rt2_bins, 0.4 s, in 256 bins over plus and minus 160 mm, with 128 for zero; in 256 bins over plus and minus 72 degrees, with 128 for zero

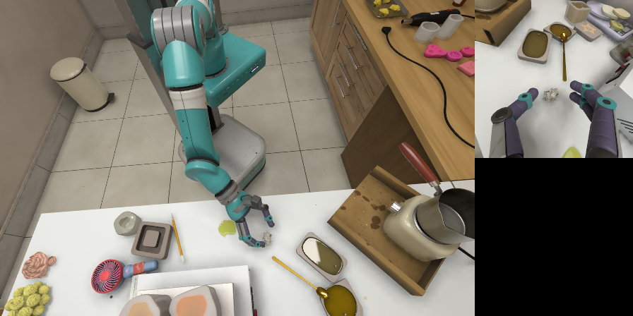R 562 -311 45, 82 -1 -58, 14 -96 22, 45, tips 0 -30 122, 10 29 123, -10 29 123. Camera 615 -402 614, -38 31 -87, 74 67 -8

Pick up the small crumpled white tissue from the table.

0 136 130 108 128 128 112 178 128 135 127 128 123 127 128 123 127
